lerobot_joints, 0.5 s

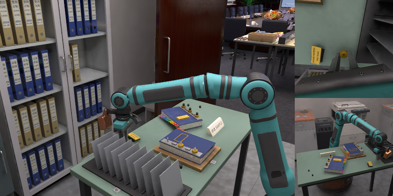R joints -37 14 90 0 76 6, 645 443 42, 0 0 -100, -51 86 0, 24. Base. Camera -248 1011 695, 72 -58 -38, -62 -78 0
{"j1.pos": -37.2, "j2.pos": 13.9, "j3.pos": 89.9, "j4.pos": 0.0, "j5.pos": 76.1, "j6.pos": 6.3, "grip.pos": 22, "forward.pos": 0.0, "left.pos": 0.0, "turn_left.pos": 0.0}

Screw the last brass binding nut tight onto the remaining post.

{"j1.pos": -37.0, "j2.pos": 10.3, "j3.pos": 88.3, "j4.pos": -0.1, "j5.pos": 81.2, "j6.pos": -16.8, "grip.pos": 0, "forward.pos": 0.0, "left.pos": -0.1, "turn_left.pos": 0.0}
